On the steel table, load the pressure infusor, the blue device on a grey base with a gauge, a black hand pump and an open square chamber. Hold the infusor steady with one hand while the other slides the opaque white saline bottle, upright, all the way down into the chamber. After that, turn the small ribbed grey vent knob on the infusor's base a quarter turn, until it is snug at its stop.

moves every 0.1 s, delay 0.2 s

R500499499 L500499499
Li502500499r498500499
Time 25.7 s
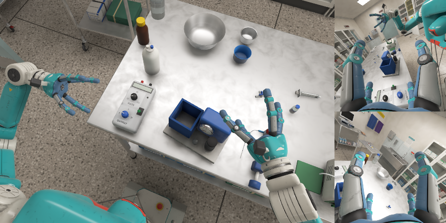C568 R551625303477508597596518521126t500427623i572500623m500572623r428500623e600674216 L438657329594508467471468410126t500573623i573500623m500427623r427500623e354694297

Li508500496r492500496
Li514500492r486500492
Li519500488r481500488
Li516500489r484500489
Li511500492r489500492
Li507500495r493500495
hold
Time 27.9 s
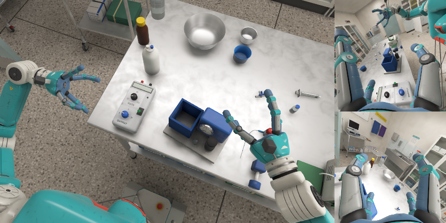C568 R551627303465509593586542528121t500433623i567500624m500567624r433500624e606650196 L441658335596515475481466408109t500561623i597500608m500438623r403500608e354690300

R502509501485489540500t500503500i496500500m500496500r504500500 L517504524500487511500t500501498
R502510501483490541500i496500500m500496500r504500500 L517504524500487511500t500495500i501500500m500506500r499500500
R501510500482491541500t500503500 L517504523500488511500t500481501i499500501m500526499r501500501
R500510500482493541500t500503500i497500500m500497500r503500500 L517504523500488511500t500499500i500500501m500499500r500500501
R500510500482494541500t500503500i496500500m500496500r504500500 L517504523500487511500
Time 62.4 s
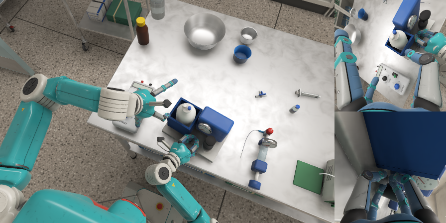C568 R526717310561541568572435474010t500482622i506500621m500505621r481500623e538723224 L494664326544582538565500424084t500549623i596500609m500451623r404500609e409652328

R500498499500495500500
R500498498500491500500
R500497498500489500500
R500497498500488500500
R500497499501490500500
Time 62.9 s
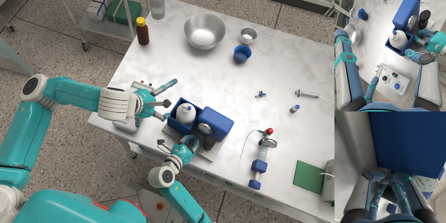C568 R526717310554541574574435482010t500482622i506500621m500505621r481500623e542724220 L494664326544582538565500424084t500549623i596500609m500451623r404500609e409652328

R499498499500503500500
hold
hold
hold
hold
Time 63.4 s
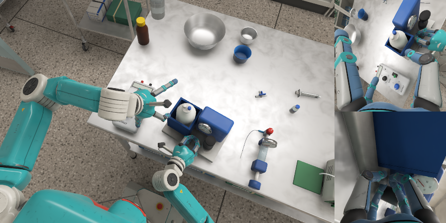C568 R526717310551541576575435485010t500482622i506500621m500505621r481500623e543724219 L493664326544582538565500424084t500549623i596500609m500451623r404500609e409652328

R501498498500498500500
R501497498501495500500
R501497498501493500500
R501497498500492499500
R500497498500492500500
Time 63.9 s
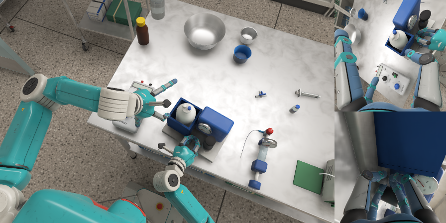C568 R526717310547541578576436488010t500482622i506500621m500505621r481500623e545724217 L494664326544582538565500424084t500549623i596500609m500451623r404500609e409652328

R500497499500494500500e513497496
R499497499500496500500
hold
hold
hold
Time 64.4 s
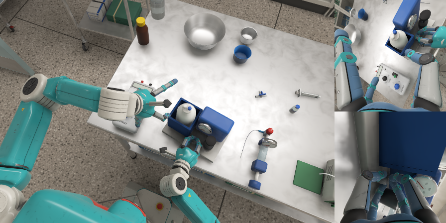C568 R526717309538541583576436497010t500482622i506500621m500505621r481500623e550723215 L494664326544582538565500424084t500549623i596500609m500451623r404500609e408652328

hold
hold
R500496499
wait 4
Rr520501489
R499497499501499500500
R499497499501496500500
R499497498500493500500
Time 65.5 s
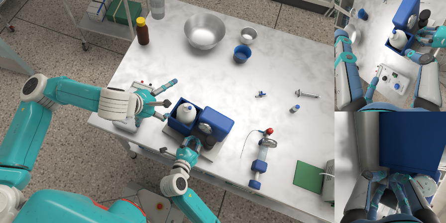C568 R526716310538541583576436497010t500482622i506500621m500505621r481500623e551723215 L494664326544582538565500424084t500549623i596500609m500451623r404500609e408652328

R500498499500491500500
R500498499500489500500
R501497499500490499500
R501497499500491500500
R500497499500492500500
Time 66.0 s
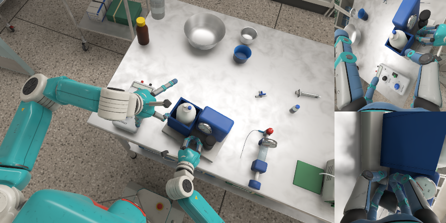C568 R526716310525541588576436508010t500482622i506500621m500505621r481500623e558721212 L494664326544582538565500424084t500549623i596500609m500451623r404500609e408652328

R499497499500494500500
hold
hold
hold
R500497499500497500500e509496500
